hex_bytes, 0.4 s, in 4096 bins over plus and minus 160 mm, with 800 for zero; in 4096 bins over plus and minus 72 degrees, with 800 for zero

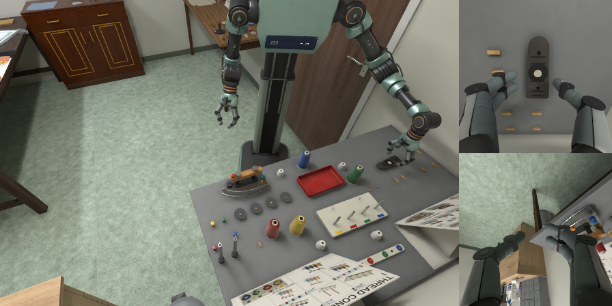R -21 753 832, -14 91 -38, 90 -5 -44, 32, tips 0 -25 145, 12 24 147, -12 24 147. L 805 876 719, -1 100 0, -32 0 95, 57, tips 0 38 146, 12 -36 147, -12 -36 147. Base. Camera 942, 0 76 65, 100 0 0

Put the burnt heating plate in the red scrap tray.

800800800800800800BE78008008008008008008008008007C97FD81A7FF8027D28C3800800800800800800800800800800800800
